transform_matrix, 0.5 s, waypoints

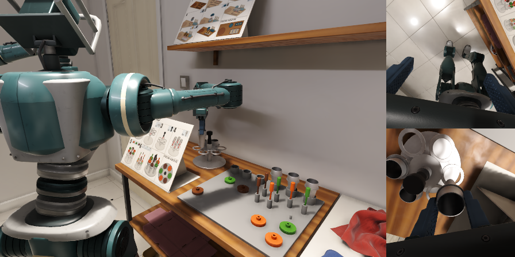R 489 -389 196, -2 0 -100, -100 8 2, 40. L 309 170 389, 0 0 -100, 0 -100 0, 110. Base. Camera -552 -432 511, 96 8 -28, 8 -100 -1
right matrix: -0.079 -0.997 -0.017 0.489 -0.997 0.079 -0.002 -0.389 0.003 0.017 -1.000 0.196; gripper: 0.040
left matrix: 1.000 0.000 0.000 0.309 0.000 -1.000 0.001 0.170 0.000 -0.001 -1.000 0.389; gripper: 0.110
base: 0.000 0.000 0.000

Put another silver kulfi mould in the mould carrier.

right matrix: -0.039 -0.999 -0.007 0.535 -0.999 0.039 0.000 -0.362 0.001 0.007 -1.000 0.191; gripper: 0.001
left matrix: 1.000 0.001 -0.001 0.309 0.001 -1.000 0.000 0.170 -0.001 0.000 -1.000 0.389
